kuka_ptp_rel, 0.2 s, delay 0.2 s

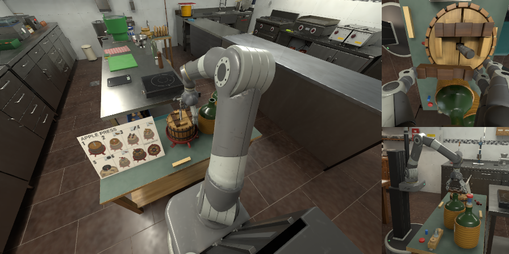R joints 40 23 30 100 -33 72 -20, 569 -141 261, -1 0 -100, 100 -9 -1, 123, tips 0 -75 177, 30 94 176, 0 71 179, -30 109 170. Torso joints 687. Base. Camera 11 122 833, 59 -28 -75, -43 -90 0

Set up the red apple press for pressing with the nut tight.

PTP_REL {A1 -1.26, A2 1.84, A3 -0.28, A4 -2.07, A5 -1.09, A6 1.13, A7 -0.15}
GRIP(108.5)
